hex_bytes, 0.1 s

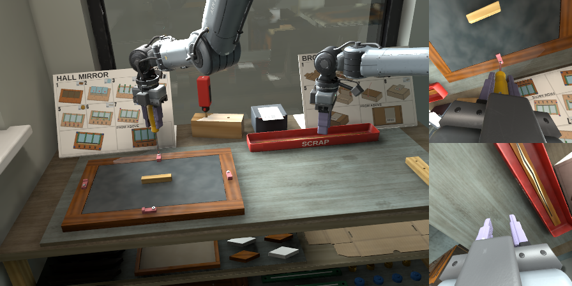R 306 539 1086, 0 100 0, 40 0 92, 40. L -223 510 1123, 0 100 1, -91 0 41, 27. Base. Camera 671, -3 47 88, 100 6 0

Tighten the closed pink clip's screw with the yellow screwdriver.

8008008008008008009418007FF8007EB8058C8FFF800800800
